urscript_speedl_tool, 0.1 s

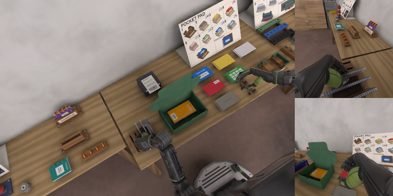R 347 868 495, -73 65 -21, -48 -26 84, 25, tips 15 27 125, 21 67 125, 4 67 125, -12 68 122, -28 69 109. L -178 986 290, -15 79 59, 85 -20 49, 4, tips 15 -35 124, 21 -53 125, 4 -55 125, -13 -56 122, -28 -54 110. Base. Camera 1070, -13 88 46, 99 15 0

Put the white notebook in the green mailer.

speedl(in_tool([0.000, 0.000, 0.000, 0.00, 0.00, 0.00]), a=5) # right
rq_move(188) # right
set_thumb([0.000, 0.000, 0.000]) # right
set_index([0.000, 0.000, 0.000]) # right
set_middle([0.000, 0.000, 0.000]) # right
set_ring([0.000, 0.000, 0.000]) # right
set_little([0.000, 0.000, 0.000]) # right
speedl(in_tool([0.018, 0.006, -0.023, 0.12, 0.04, 0.11]), a=5) # left
rq_move(255) # left
set_thumb([0.000, -0.017, -0.006]) # left
set_index([0.000, 0.000, 0.000]) # left
set_middle([0.000, 0.000, 0.000]) # left
set_ring([0.000, 0.000, 0.000]) # left
set_little([0.000, 0.000, 0.000]) # left
set_base([0.000, 0.000, 0.00])
